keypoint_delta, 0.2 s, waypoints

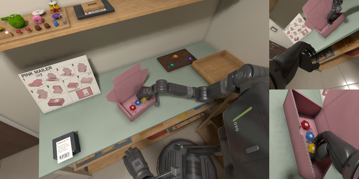R 33 801 506, 3 98 21, -99 0 15, 38, tips 15 19 125, 20 73 125, 4 72 126, -13 67 122, -27 69 109. L -15 657 93, -7 99 13, 47 14 -87, 40, tips 15 -20 124, 21 -74 125, 4 -75 126, -12 -75 121, -28 -76 110. Base. Camera 1640, -4 80 60, 100 4 0

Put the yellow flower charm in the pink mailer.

R500502501517500496486501501t500491499i500510500m500511500r500514500l500512500 L499500500498500504502501496t500500500i500500500m500501500r500500500l500500500 B500499501
